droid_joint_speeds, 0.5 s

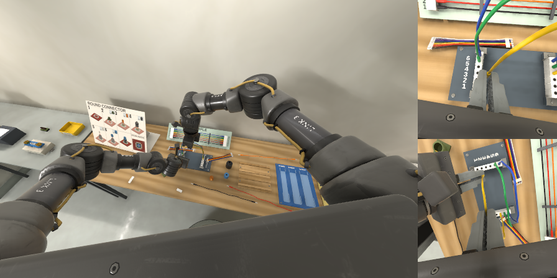R joints 83 -4 -111 68 -60 0 93, 548 31 204, 5 13 -99, 94 -33 1, 2. L joints 60 19 -116 87 -10 -53 100, 557 90 79, 64 -15 -76, -40 -90 -16, 5. Torso joints 922. Base. Camera 123 -10 829, 59 -8 -80, -14 -99 0

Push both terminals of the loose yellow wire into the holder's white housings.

[-0.12, -0.15, -0.11, -0.48, 0.09, 0.16, -0.25, 1.00, 0.00, 0.09, 0.06, -0.17, 0.08, 0.44, 0.01, 1.00, 0.000, 0.000, 0.000, 0.000]
